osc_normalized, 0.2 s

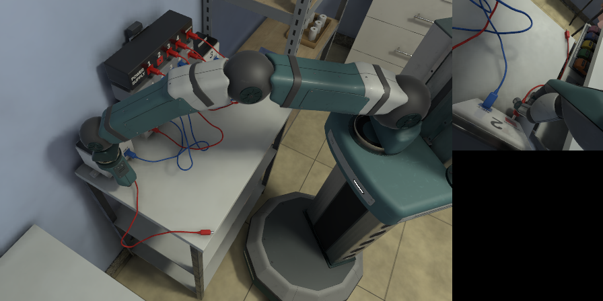R 702 -185 35, 34 -50 -80, -44 66 -61, 0, tips 45 54 113, 20 45 120, 6 40 64. Base. Camera 575 335 841, -20 -53 -82, -96 29 5

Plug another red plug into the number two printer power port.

[0.021, -0.028, 0.000, 0.000, 0.000, 0.000, 1.00, 0.000, 0.000, 0.000, 0.000, 0.000, 0.000, 0.000, 0.000, 0.000, 0.000, 0.000, 0.000]
